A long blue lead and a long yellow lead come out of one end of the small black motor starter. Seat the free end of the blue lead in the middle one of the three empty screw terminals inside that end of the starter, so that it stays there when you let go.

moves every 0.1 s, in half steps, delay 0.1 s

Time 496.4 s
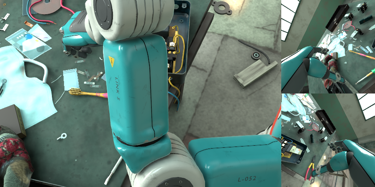C565 R520591380500600500414500550063t510492581i514569582m503570583r492570580l481569568e576587386 L479591309500600500587500450063t510508581i516431582m504430583r493473549l487475548e502594264

Ll500500493
L503500500t500495501i500504501m500505500r500500497l500499497
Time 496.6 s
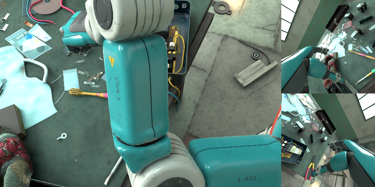C565 R520591380500600500414500550063t510492581i514569582m503570583r492570580l481569568e576587386 L479591309500600500587500450063t510508581i516431582m504430583r494474546l486475541e502594264

L507514505499506506500t500486501i500514501m500512500
L512530511499512511500m500512500
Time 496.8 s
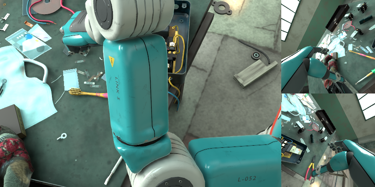C565 R520591380500600500414500550063t510492581i514569582m503570583r492570580l481569568e576587386 L479592309499600500586501448057t510503582i516436583m504435583r494474544l486474540e502595264

L514546517498518517500t500489500i500510500m500512500
L515558521497524521500t500491499i500509499m500512500e498538481
